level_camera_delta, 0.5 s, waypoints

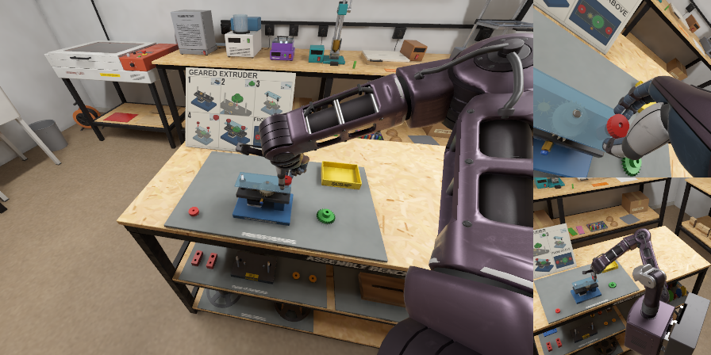R 47 363 396, -1 100 -1, 40 1 91, 32, tips 13 17 105, 20 61 105, 5 61 105, -8 33 55, -18 32 49. Base. Head -24 42. Camera 492, 0 67 75, 100 0 0

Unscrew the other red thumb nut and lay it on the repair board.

R503499501501538498477t501512498i500493499m500495499r500501501l500500500 B500500500 E501500
